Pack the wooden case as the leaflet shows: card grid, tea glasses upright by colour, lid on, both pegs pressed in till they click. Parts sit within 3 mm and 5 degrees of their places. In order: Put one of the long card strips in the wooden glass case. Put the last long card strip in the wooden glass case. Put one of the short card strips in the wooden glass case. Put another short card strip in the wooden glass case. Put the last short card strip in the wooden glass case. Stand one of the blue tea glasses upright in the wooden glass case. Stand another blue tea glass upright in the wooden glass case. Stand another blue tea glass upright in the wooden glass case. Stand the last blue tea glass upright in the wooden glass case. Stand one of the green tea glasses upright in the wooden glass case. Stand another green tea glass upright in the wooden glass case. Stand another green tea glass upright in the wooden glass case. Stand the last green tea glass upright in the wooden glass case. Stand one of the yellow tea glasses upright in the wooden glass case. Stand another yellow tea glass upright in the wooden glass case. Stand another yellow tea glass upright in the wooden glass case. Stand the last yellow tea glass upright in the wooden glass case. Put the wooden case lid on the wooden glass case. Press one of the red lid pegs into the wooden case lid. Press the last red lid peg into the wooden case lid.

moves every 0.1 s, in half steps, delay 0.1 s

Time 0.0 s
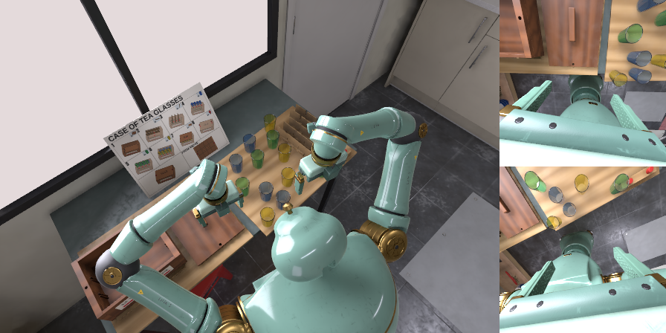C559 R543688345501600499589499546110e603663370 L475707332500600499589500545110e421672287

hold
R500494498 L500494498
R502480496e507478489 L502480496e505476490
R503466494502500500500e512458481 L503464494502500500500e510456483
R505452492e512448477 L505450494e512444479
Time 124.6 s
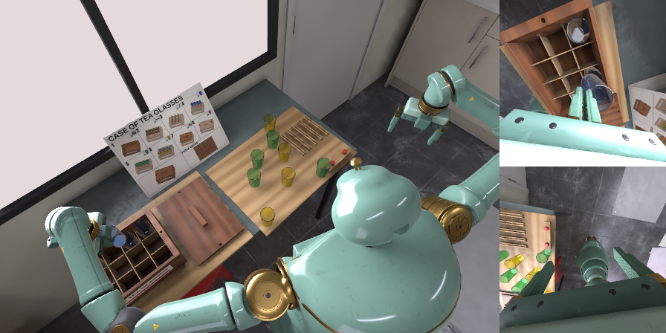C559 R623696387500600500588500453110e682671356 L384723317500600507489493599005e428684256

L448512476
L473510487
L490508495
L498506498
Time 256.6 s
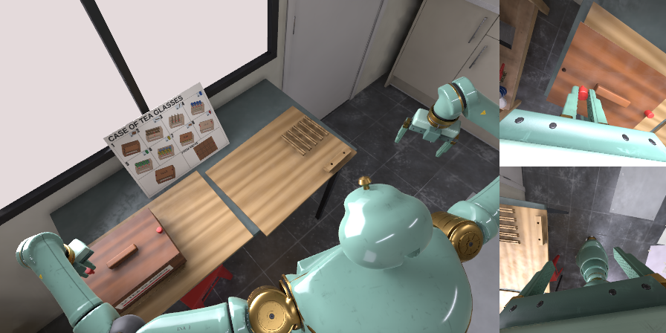C559 R626696376500600500588500452110e684672345 L373726298500600499559501580017e428683252

B491524500
B493518500
B496511500
hold
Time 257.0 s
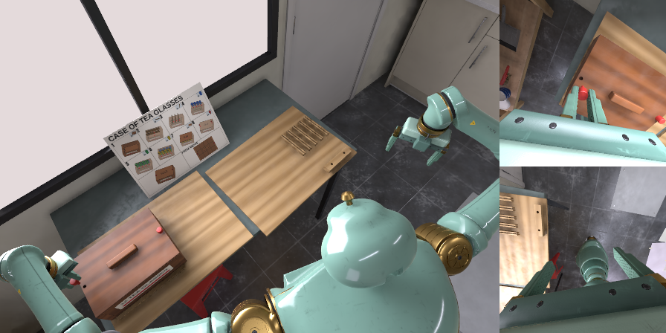C559 R616696368500600500588500452110e675672338 L363726290500600499559501580017e419683245

hold
hold
hold
hold
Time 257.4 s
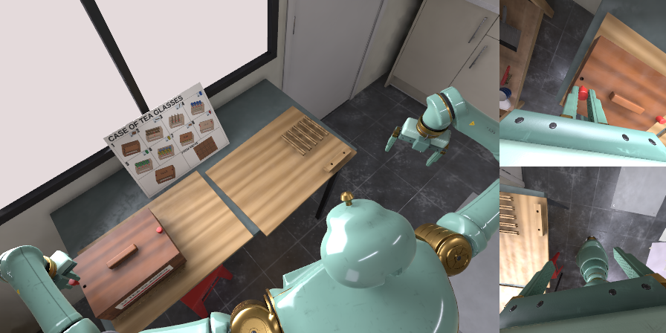C559 R616697368500600500588500452110e674672337 L363725290500600498559501580017e418683244

hold
hold
hold
hold
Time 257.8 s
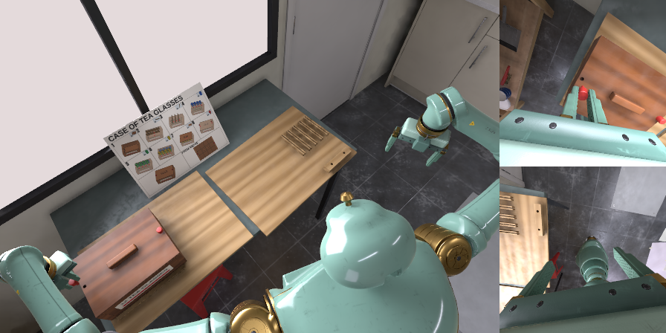C559 R616696368500600500588500452110e674672337 L363726290500600499559501580017e418683244

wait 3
L498512498
L496526498
L496530498500502498500
L496526498
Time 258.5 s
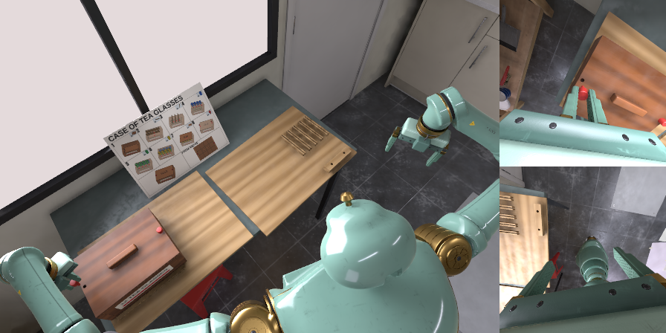C559 R616696368500600500588500452110e674672337 L363728290500600498559501580017e418684244

L498514498
hold
hold
hold
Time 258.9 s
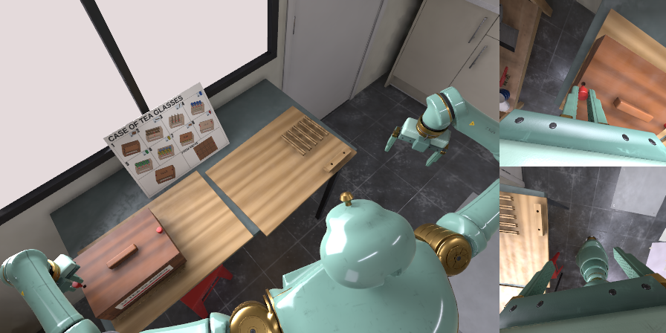C559 R616696368500600500588500452110e674672337 L362732290501600499560501580017e418684244

hold
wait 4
L502508500502500500500
L502516500
L500520500
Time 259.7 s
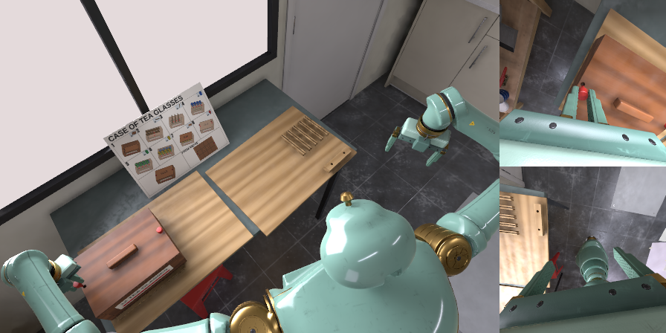C559 R616696368500600500588500452110e674672337 L363733290501600499560500580017e418684244

L500518500
L500518500
L500518500
L500510498
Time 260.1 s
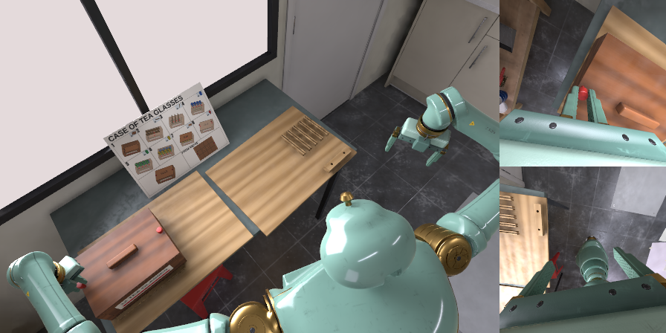C559 R616696368500600500588500452110e674672337 L363737290501600499560500580017e418685244

hold
hold
hold
L500510500
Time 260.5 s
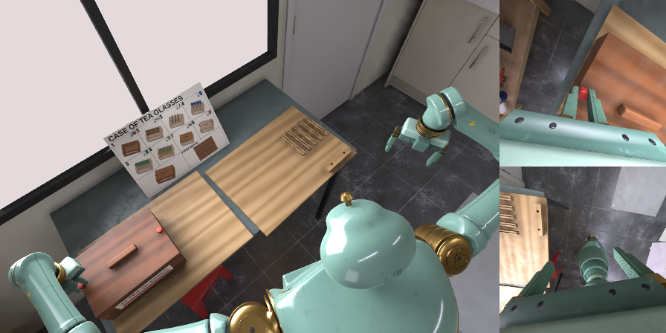C559 R616696368500600500588500452110e674672337 L363738290501600499560500580017e418685243

L500518500
L500518500
L500520500
L500520500500500500500
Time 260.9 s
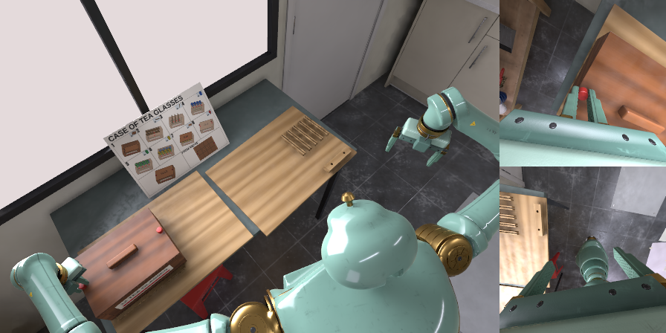C559 R616696368500600500588500452110e674671337 L363740290500600500560500580017e418686244

L500516500
hold
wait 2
L500504500
L500498500
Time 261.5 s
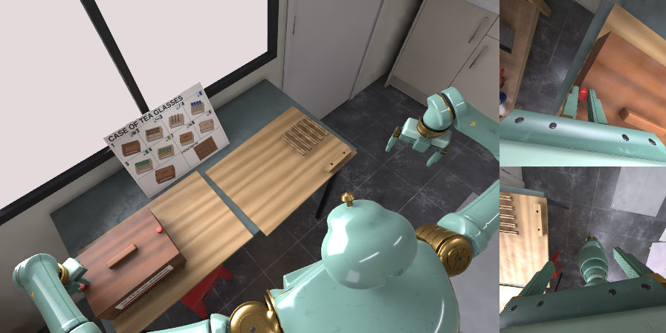C559 R616697368500600500588500452110e674672337 L363741290500600500560500580017e418686243

hold
L502496500
hold
hold
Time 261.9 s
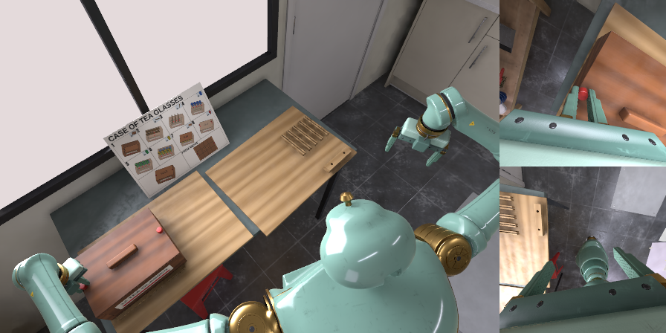C559 R616696368500600500588500452110e674672337 L363741290500600499560500580017e418686243

L502496500500500500523
hold
hold
L500500500
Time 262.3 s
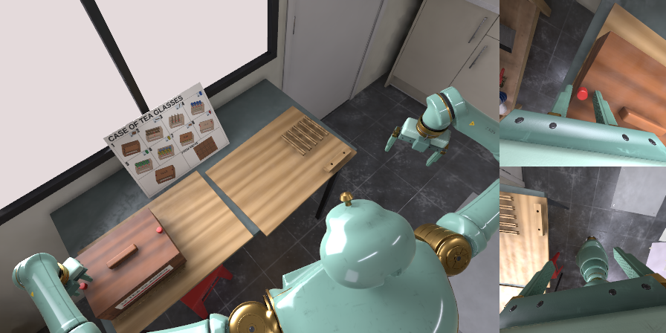C559 R616696368500600500588500452110e674671337 L363741290500600499560501580040e418686243

L498488500
L500464498
L506438497
L515418496
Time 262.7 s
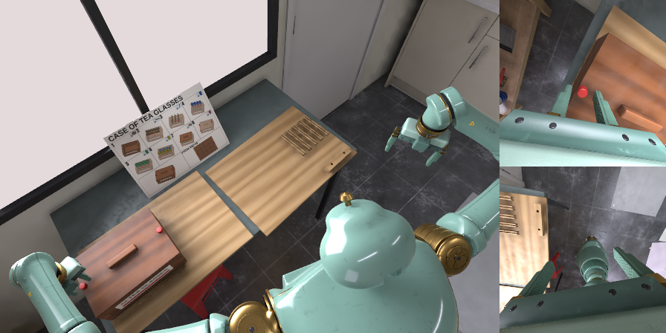C559 R616696368500600500588500452110e674672337 L363737290500600500560500580040e418685243

L535416490
L564430483
L583454477
L591478473
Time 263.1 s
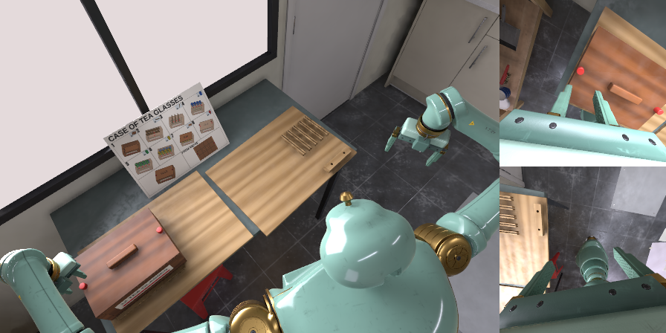C559 R616696368500600500588500452110e674671337 L371720288499600500560501580040e420684237

L583492477
L562498482e512512465
L539500490e506510483
hold
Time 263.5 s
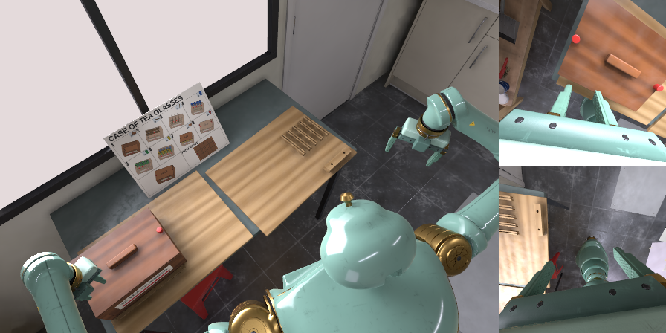C559 R616696368500600500588500452110e674672337 L386717284498600500560501580040e424687225

L504500498
hold
hold
hold
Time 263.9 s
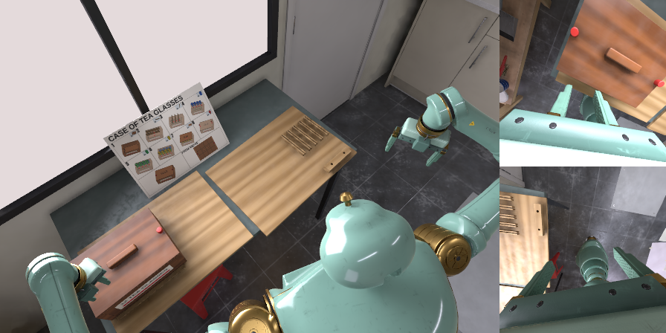C559 R616696368500600500588500452110e674672337 L389717283500600500560501580040e424688224

hold
hold
hold
hold
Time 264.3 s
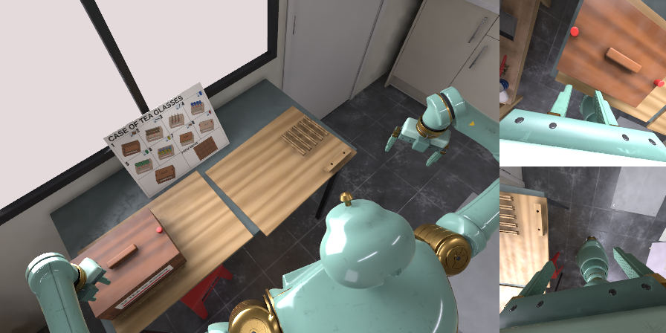C559 R616696368500600500588500452110e674672337 L389717283500600499560501580040e424688224

hold
hold
hold
hold
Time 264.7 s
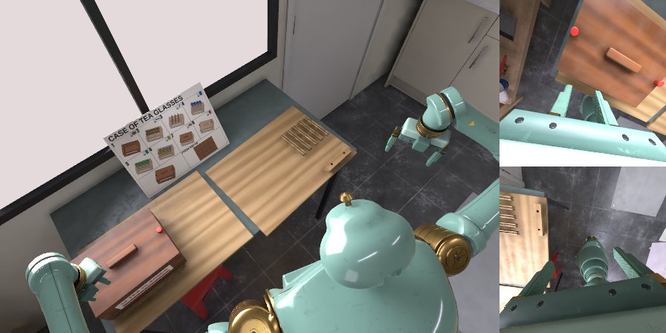C559 R616696368500600500588500452110e674672337 L389717283500600499560501580040e424688224

done
